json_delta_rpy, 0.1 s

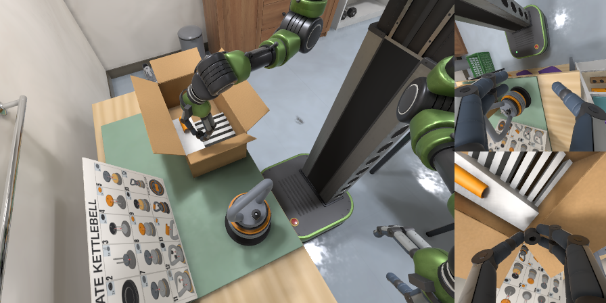R 511 -115 227, 10 8 -99, -67 74 -1, 18, tips 0 -17 145, 12 18 146, -12 18 147. L 264 390 264, -15 -40 -90, 30 85 -43, 70, tips 0 44 145, 12 -43 147, -12 -43 147. Base. Camera 575 333 776, -18 -52 -83, -92 40 -5

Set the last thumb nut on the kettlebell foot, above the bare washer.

{"right": {"position": {"x": -5.3, "y": 16.1, "z": 10.3}, "rotation": {"roll": -0.7, "pitch": 1.0, "yaw": 3.5}, "grip": 0.02}, "left": {"grip": 0.56}}
